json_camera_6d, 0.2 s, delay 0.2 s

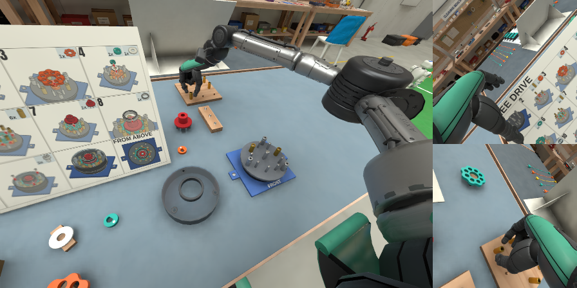R -94 -194 580, -12 65 75, -88 -42 22, 11, tips 15 28 125, 15 65 125, 7 44 75, -10 40 66, -21 39 59. L -413 -132 117, -14 50 85, 7 87 -50, 96, tips 15 12 123, 21 -106 124, 4 -106 125, -13 -107 122, -28 -104 102. Base. Head -26 35. Camera 1166, 12 -65 -75
{"right": {"position": [-0.094, -0.194, 0.580], "rotation": [-0.457, 0.635, -0.623, -0.881, -0.417, 0.222], "gripper": 0.011, "thumb": [0.015, 0.028, 0.125], "index": [0.015, 0.065, 0.125], "middle": [0.007, 0.044, 0.075], "ring": [-0.010, 0.040, 0.066], "little": [-0.021, 0.039, 0.059]}, "left": {"position": [-0.413, -0.132, 0.117], "rotation": [0.988, 0.013, 0.153, 0.065, 0.866, -0.496], "gripper": 0.096, "thumb": [0.015, 0.012, 0.123], "index": [0.021, -0.106, 0.124], "middle": [0.004, -0.106, 0.125], "ring": [-0.013, -0.107, 0.122], "little": [-0.028, -0.104, 0.102]}, "base": [0.000, 0.000, 0.000], "head": [-0.456, 0.611]}

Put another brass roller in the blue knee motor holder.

{"right": {"position": [-0.094, -0.194, 0.579], "rotation": [-0.458, 0.635, -0.622, -0.881, -0.417, 0.222], "gripper": 0.001, "thumb": [0.015, 0.036, 0.125], "index": [0.016, 0.058, 0.126], "middle": [0.007, 0.044, 0.075], "ring": [-0.010, 0.040, 0.066], "little": [-0.021, 0.039, 0.058]}, "left": {"position": [-0.412, -0.132, 0.117], "rotation": [0.988, 0.013, 0.153, 0.065, 0.866, -0.496], "gripper": 0.096, "thumb": [0.015, 0.012, 0.123], "index": [0.021, -0.106, 0.124], "middle": [0.004, -0.106, 0.125], "ring": [-0.013, -0.107, 0.122], "little": [-0.028, -0.104, 0.102]}, "base": [0.000, 0.000, -0.001], "head": [-0.456, 0.611]}
